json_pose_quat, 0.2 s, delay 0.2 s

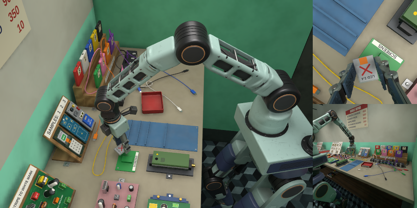R 545 -111 65, -13 -6 -99, -54 84 2, 41. Base. Camera 547 647 1044, -13 -69 -71, -98 18 0
{"arm": {"position": [0.545, -0.111, 0.065], "rotation": [0.070, 0.283, -0.956, 0.010], "gripper": 0.041}, "base": [0.000, 0.000, 0.000]}

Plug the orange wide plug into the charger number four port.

{"arm": {"position": [0.534, -0.082, 0.056], "rotation": [0.043, -0.069, -0.997, 0.019], "gripper": 0.038}}
